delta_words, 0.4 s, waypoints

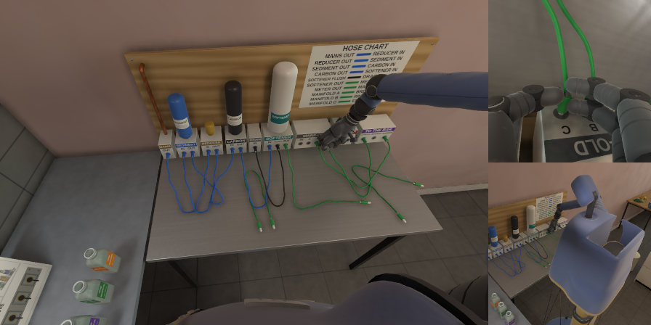R 390 794 730, -32 95 3, -91 -30 -28, 2, tips 0 -19 159, 15 4 161, -15 7 161. Base. Head -9 51. Camera 887, 0 78 63, 100 1 0

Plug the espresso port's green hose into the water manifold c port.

R left 2 up 1 away 13 tipaway 0 close 2t500520487i500484488m500480488 B500500500 E500500
